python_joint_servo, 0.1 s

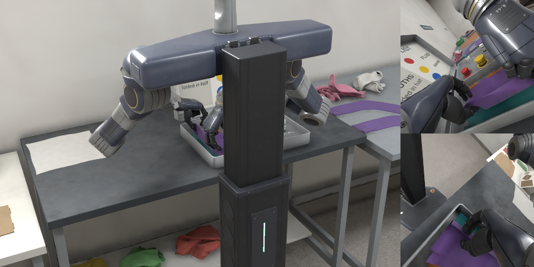R joints 65 42 -96 118 60 -91 -44, 307 -126 55, 2 -26 -97, -8 96 -26, 17, tips 15 31 125, 24 63 125, 6 63 125, -10 40 64, -22 40 58. L joints 15 46 -67 75 77 -56 -47, 465 -113 64, 2 -25 -97, -7 96 -26, 19, tips 15 -30 124, 24 -64 125, 6 -64 125, -10 -40 65, -22 -39 59. Torso joints 636. Base. Camera -1145 629 924, 81 -38 -45, -44 -90 -3
right.servo_j([1.133, 0.735, -1.676, 2.062, 1.042, -1.588, -0.762])
right.gripper.move(0.017)
right.move_thumb(0.015, 0.031, 0.125)
right.move_index(0.024, 0.063, 0.125)
right.move_middle(0.006, 0.063, 0.125)
right.move_ring(-0.010, 0.040, 0.064)
right.move_little(-0.022, 0.040, 0.058)
left.servo_j([0.261, 0.804, -1.168, 1.314, 1.343, -0.974, -0.817])
left.gripper.move(0.019)
left.move_thumb(0.015, -0.030, 0.124)
left.move_index(0.024, -0.064, 0.125)
left.move_middle(0.006, -0.064, 0.125)
left.move_ring(-0.010, -0.040, 0.065)
left.move_little(-0.022, -0.039, 0.059)
torso.move(0.636)
base.move(0.000, 0.000, 0.000)

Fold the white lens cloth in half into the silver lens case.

right.servo_j([1.115, 0.730, -1.674, 2.063, 1.034, -1.588, -0.747])
right.gripper.move(0.022)
right.move_thumb(0.015, 0.028, 0.125)
right.move_index(0.023, 0.066, 0.125)
right.move_middle(0.006, 0.066, 0.125)
right.move_ring(-0.010, 0.040, 0.066)
right.move_little(-0.021, 0.040, 0.058)
left.servo_j([0.270, 0.802, -1.168, 1.319, 1.344, -0.980, -0.821])
left.gripper.move(0.024)
left.move_thumb(0.015, -0.027, 0.124)
left.move_index(0.024, -0.066, 0.125)
left.move_middle(0.006, -0.066, 0.125)
left.move_ring(-0.010, -0.040, 0.066)
left.move_little(-0.021, -0.039, 0.060)
